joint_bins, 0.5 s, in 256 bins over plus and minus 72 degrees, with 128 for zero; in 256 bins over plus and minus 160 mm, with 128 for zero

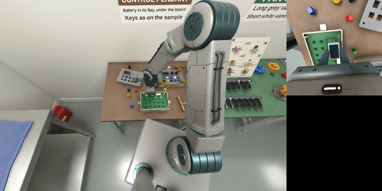R joints -23 39 20 124 -34 22 -40, 374 266 82, 1 0 -100, 93 36 1, 33. Torso joints 572. Base. Camera -17 172 785, 45 16 -88, 33 -94 0

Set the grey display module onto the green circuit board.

121 134 120 129 123 119 134 63 128 128 128 128
